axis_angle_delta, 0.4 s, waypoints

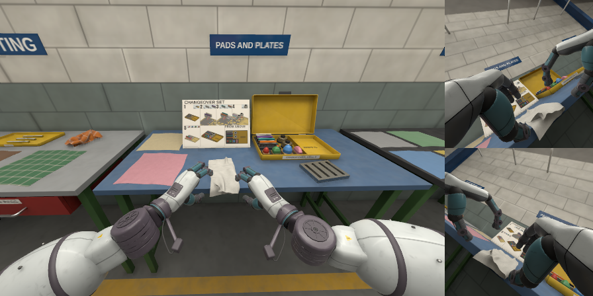R 672 -78 903, 72 36 -60, 53 28 80, 56, tips 21 20 153, 30 96 155, 5 96 155. L 682 69 912, 71 -38 -59, -51 29 -81, 68, tips 21 -14 153, 30 -103 154, 6 -102 154. Base. Camera 258 0 1301, 88 0 -48, 0 -100 0

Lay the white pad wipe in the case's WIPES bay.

right position: -1.1 0.9 -4.6; rotation: 0.41 -0.90 -0.16 26.9; gripper: 5.5; thumb: 0.0 0.0 0.0; index: 0.0 -0.1 0.0; middle: 0.0 -0.1 0.0
left position: -2.0 -3.5 -5.3; rotation: -0.44 -0.87 0.23 27.0; gripper: 6.9; thumb: 0.0 0.0 0.0; index: 0.0 0.0 0.0; middle: 0.0 0.0 0.0
